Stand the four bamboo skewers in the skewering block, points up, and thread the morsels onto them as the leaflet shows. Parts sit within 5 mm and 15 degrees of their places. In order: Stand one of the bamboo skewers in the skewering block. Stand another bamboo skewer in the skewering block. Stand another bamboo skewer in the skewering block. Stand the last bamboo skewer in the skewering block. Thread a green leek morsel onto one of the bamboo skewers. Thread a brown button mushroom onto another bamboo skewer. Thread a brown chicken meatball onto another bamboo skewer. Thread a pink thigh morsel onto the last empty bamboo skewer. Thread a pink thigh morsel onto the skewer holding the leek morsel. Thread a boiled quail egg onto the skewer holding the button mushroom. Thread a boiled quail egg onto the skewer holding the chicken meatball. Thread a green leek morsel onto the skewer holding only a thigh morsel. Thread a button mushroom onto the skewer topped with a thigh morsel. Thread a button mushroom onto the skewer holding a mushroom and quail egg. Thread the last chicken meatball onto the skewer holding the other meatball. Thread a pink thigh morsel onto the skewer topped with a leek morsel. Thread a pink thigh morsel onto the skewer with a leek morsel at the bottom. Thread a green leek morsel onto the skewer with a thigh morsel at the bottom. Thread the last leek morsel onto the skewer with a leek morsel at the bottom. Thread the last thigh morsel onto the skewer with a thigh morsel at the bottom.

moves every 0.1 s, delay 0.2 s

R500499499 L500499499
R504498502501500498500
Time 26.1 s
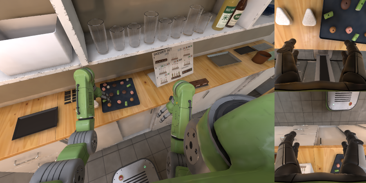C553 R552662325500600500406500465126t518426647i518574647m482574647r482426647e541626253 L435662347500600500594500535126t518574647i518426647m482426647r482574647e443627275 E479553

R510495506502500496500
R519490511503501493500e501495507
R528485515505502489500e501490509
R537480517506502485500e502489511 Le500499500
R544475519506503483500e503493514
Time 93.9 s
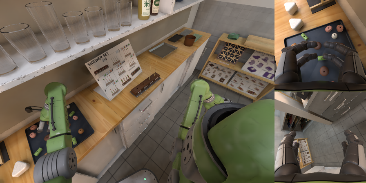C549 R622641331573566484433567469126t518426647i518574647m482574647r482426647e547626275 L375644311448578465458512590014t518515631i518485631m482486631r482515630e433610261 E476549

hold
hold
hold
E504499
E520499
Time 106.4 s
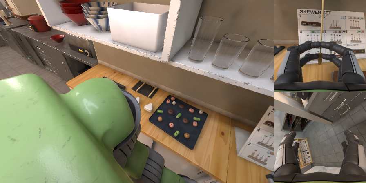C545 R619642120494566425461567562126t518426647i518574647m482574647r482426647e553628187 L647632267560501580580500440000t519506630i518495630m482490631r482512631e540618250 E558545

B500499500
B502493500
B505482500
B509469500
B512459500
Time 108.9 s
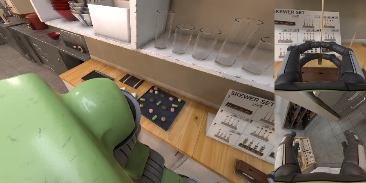C545 R619642120494566425461568562126t518426647i518574647m482574647r482426647e553628187 L647632267560501580580500440000t519506630i518495630m482489631r482512631e540618250 E558545

E430503
E398504
E371506
E351507
Lt500497497i500507496 E339507
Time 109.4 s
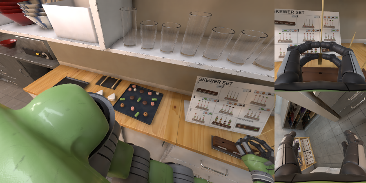C546 R645641160516566427444568548126t518426647i518574647m482574647r482426647e563628204 L628631309534501594594500466000t519506630i518495630m482489631r482512631e531618261 E541545

Lt500498497i500506496 E337507
Lt500497498i500506497m500515491 E346507
Lt500498498i500504497 E364506
Li500505497 E389505
E421503
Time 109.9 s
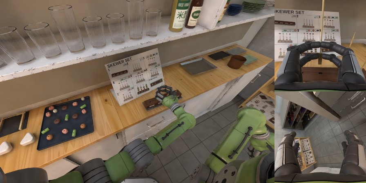C548 R648641289565566462427567491126t518426647i518574647m482574647r482426647e559627258 L526631378454501589589500546000t519506630i518495630m482490631r482512631e496617273 E494548

hold
Lt500499498i500504497
hold
hold
Lt500500499i500503498
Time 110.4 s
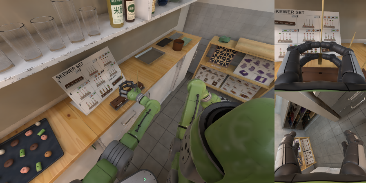C549 R619640335574566486434567467126t518426647i518574647m482574647r482426647e545626276 L475630378427501568568500573000t519506630i518495630m482490631r482512631e481617270 E474548

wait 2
L502501499t500499499
L503505500t500498499i500504499
L503509500
L501512499t500497499i500505498m500515490
L500510498i500506498
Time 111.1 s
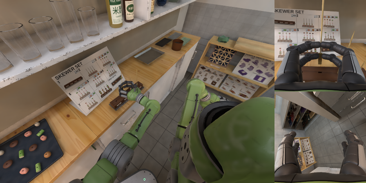C549 R618640335574566487434568467126t518426647i518574647m482574647r482426647e545626277 L475631378426501567567500574000t519507630i518494630m482489631r482512631e482616271 E474548

L499506498
L499502499
Lt499496498
hold
Li501507497
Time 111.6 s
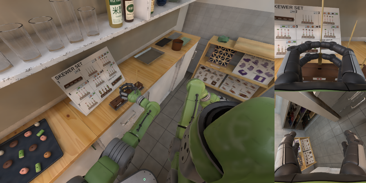C549 R618640335574566487434567467126t518426647i518574647m482574647r482426647e545626277 L475636378426500568568500574000t519507631i518494631m482489631r482512631e483615272 E474548

hold
hold
L500499498
hold
hold
hold
